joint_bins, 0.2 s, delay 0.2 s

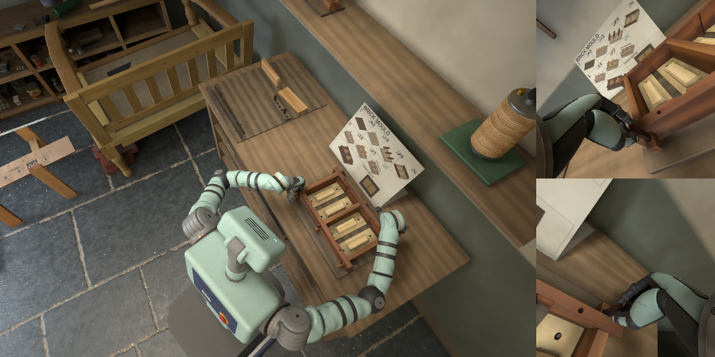R joints 73 41 -35 69 72 -113 93, 678 -266 115, -11 3 -99, 86 -50 -11, 8, tips 12 25 105, 18 48 105, 3 44 104. L joints 53 45 -32 120 71 -115 94, 534 152 116, 8 -3 -100, -100 3 -8, 7, tips 13 -27 104, 18 -50 106, 3 -44 104. Torso joints 193. Base. Camera -24 -244 1388, 34 36 -87, 73 -68 0

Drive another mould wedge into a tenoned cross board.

126 127 127 127 125 132 127 0 128 128 128 128 128 128 128 128 128 125 127 127 127 123 130 128 0 128 128 128 128 128 128 128 128 128 128 128 128 128
